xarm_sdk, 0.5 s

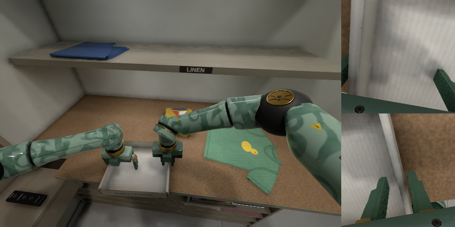R 444 49 59, 0 0 -100, 5 -100 0, 28. L 433 252 16, 0 2 -100, 4 -100 -2, 109. Base. Head 6 40. Camera 150 8 582, 76 7 -64, 10 -100 0
right.set_servo_cartesian([444.3, 48.6, 59.0, -179.9, 0.0, 2.9])
right.set_gripper_position(218)
left.set_servo_cartesian([433.1, 251.7, 15.7, -179.1, -0.3, 2.2])
left.set_gripper_position(844)
base.move(0.0, 0.0, 0.0)
head.move(5.6, 40.2)

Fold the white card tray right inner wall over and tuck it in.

right.set_servo_cartesian([445.0, 54.0, 70.1, -179.9, 0.1, 2.8])
left.set_servo_cartesian([432.4, 252.6, 9.2, -177.6, -0.1, 2.2])
left.set_gripper_position(850)
base.move(0.0, -0.2, 0.0)
